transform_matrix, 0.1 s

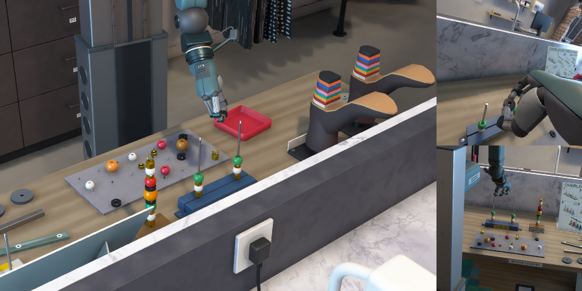R 617 -61 199, 23 31 -92, 80 -60 0, 10, tips 18 30 107, 18 63 108, 6 45 63. Base. Camera 1838 -828 1048, -72 44 -54, 50 86 4
matrix: 0.550 0.802 0.234 0.617 0.739 -0.597 0.310 -0.061 0.388 0.002 -0.921 0.199; gripper: 0.010; thumb: 0.018 0.030 0.107; index: 0.018 0.063 0.108; middle: 0.006 0.045 0.063
base: 0.000 0.000 0.000

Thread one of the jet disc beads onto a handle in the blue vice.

matrix: 0.504 0.837 0.214 0.632 0.772 -0.547 0.324 -0.028 0.388 0.002 -0.921 0.199; gripper: 0.000; thumb: 0.018 0.033 0.105; index: 0.019 0.056 0.105
